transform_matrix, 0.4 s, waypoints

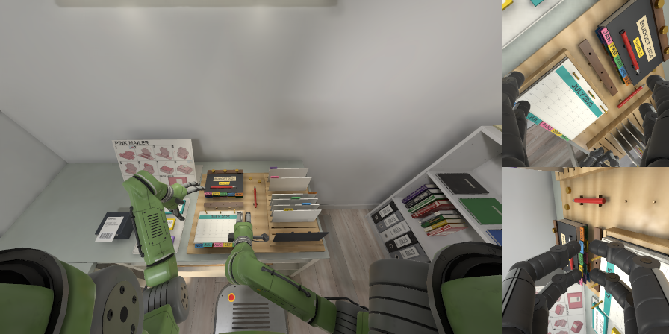R 390 24 172, 81 0 -59, -59 0 -81, 8, tips 19 -12 146, 18 12 146, -18 12 146, -18 -12 147. L 450 253 220, 30 -21 -93, 75 -54 37, 126, tips 18 74 147, 18 -74 147, -18 -74 147, -18 74 147. Base. Camera 108 -1 861, 63 -1 -77, -1 -100 0
right matrix: 0.004 -0.591 0.807 0.390 -1.000 0.000 0.005 0.024 -0.003 -0.807 -0.591 0.172; gripper: 0.008; thumb: 0.019 -0.012 0.146; index: 0.018 0.012 0.146; middle: -0.018 0.012 0.146; ring: -0.018 -0.012 0.147
left matrix: 0.584 0.753 0.303 0.450 0.812 -0.543 -0.214 0.253 0.003 0.371 -0.929 0.220; gripper: 0.126; thumb: 0.018 0.074 0.147; index: 0.018 -0.074 0.147; middle: -0.018 -0.074 0.147; ring: -0.018 0.074 0.147
base: 0.000 0.000 0.000

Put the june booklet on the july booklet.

right matrix: 0.005 -0.815 0.579 0.512 -1.000 -0.003 0.004 -0.051 -0.002 -0.579 -0.815 0.220
left matrix: 0.584 0.753 0.302 0.450 0.812 -0.544 -0.214 0.253 0.003 0.370 -0.929 0.220
